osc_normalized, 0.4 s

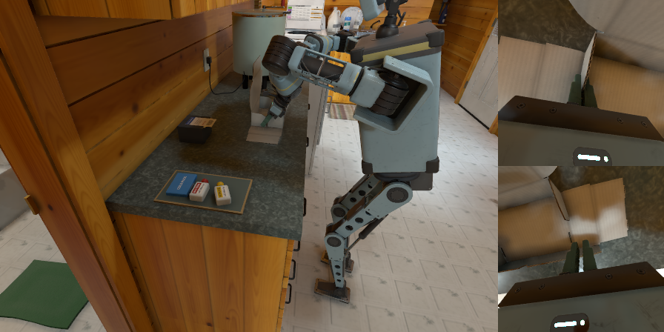R 477 -235 98, 28 6 -96, 21 -98 0, 8. L 491 30 20, 52 11 -85, 21 -98 0, 2. Base. Camera 96 1127 564, 32 -76 -56, -92 -40 1

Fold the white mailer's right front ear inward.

[-0.282, -0.120, -0.239, -0.086, 0.380, 0.000, 0.99, 0.000, 0.000, 0.000, 0.000, 0.000, 0.000, 1.00, 0.000, 0.000, 0.000]
